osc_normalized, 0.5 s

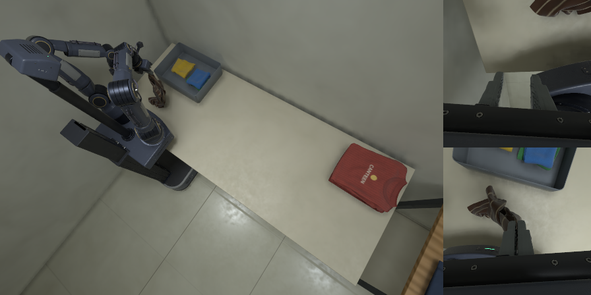R 338 -2 392, 24 3 -97, 31 -95 5, 2. L 239 257 252, -26 5 -96, -17 -98 0, 40. Base. Camera -4 -892 1341, 18 27 -94, 56 -82 -13

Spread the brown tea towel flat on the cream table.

[-0.006, -0.203, 0.357, 0.059, -0.077, -0.267, 0.98, -0.002, -0.002, 0.001, 0.000, 0.000, 0.000, 0.27, 0.000, 0.000, 0.000]
